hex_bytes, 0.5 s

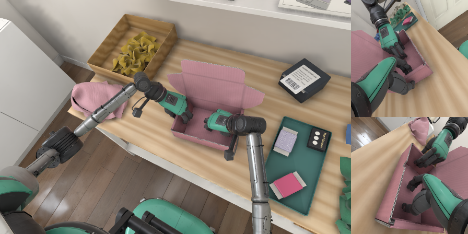R 18 758 311, 6 99 14, -85 -2 52, 45, tips 14 16 124, 23 77 125, 6 76 125, -10 41 61, -21 40 56. L -127 732 366, -1 100 2, -93 -2 36, 21, tips 15 -32 123, 24 -69 125, 6 -69 125, -10 -41 63, -22 -39 56. Base. Camera 776, -17 88 45, 98 19 0

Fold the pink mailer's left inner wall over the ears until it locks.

800800800800800800B2380482F7FE7FD7F17FF8017F08018018017F18008087F08018227E0ABE8017FCFCB8087A87E27FC8497F87F68347F68008008008077F47EC800800800
